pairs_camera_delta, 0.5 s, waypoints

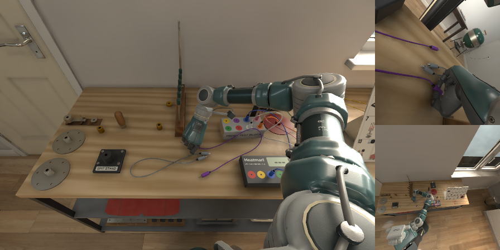R 19 92 714, -24 58 78, -27 73 -63, 2, tips 18 34 106, 19 57 107, 6 45 63, -10 43 56, -22 42 51. Base. Camera 597, 0 -65 -76

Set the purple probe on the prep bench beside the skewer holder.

position x=+0 y=+0 z=+0 rotation rx=+0.0 ry=+0.0 rz=+0.0 grip=-2 thumb thumb_x=+1 thumb_y=+9 thumb_z=-3 index index_x=+2 index_y=-9 index_z=-5 ring ring_x=+0 ring_y=+0 ring_z=+0 little little_x=+1 little_y=-1 little_z=+1 | base forward=+0 left=+0 turn_left=+0.0
